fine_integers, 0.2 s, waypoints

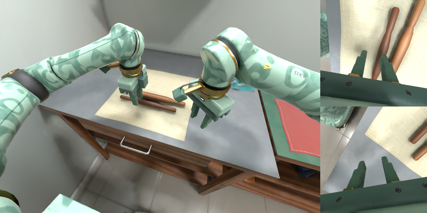R 476 -23 859, -1 0 -100, 66 75 -1, 36. L 516 211 835, 0 0 -100, 100 -2 0, 30. Base. Head 18 50. Camera 225 24 1188, 61 20 -77, 31 -95 0
47554,-2286,85897,-11011,-29372,106,3586,51645,21075,83533,22365,22030,39,3018,0,0,0,3158,8719

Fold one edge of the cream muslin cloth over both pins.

46966,335,84923,-14467,-27860,106,3586,49149,24220,83630,22274,22102,-19,3018,7,-34,7,3155,8716
